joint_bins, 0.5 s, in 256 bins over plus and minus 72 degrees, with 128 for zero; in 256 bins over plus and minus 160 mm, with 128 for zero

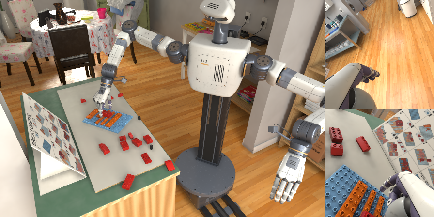R joints 55 108 -77 118 78 -32 17, 394 -505 76, -1 -1 -100, 100 2 -1, 49, tips 14 3 124, 15 91 125, 7 43 70, -10 41 61, -21 39 55. L joints 61 74 -59 102 72 -59 18, 564 395 128, 0 0 -100, -98 17 0, 96, tips 15 12 123, 21 -106 124, 4 -106 125, -13 -107 122, -28 -104 102. Torso joints 663. Base. Camera 1258 263 888, -73 -35 -58, -43 90 -1

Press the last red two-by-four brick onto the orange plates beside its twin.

133 89 146 126 103 88 156 139 128 128 128 128 128 128 127 128 130 128 127 130 129 128 130 128 128 128 128 128 128 128 255 128 128 128 128 128 128 128 128 128 128 128 128 128 128 128 128 128 128 128
